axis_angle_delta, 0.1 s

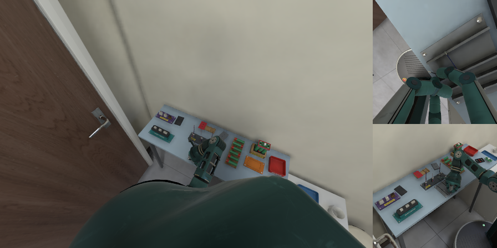R 296 -248 24, 6 9 -99, -59 -80 -10, 14, tips 0 22 124, 11 6 152, -10 6 153. Base. Head -35 55. Camera 89 -41 824, 47 -33 -82, -57 -82 0

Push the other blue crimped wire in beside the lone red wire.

position: 0.0 0.0 -0.2; thumb: 0.0 0.0 -0.2; index: 0.0 0.0 0.0; middle: 0.0 0.0 0.0
base: 0.0 0.0 0.0
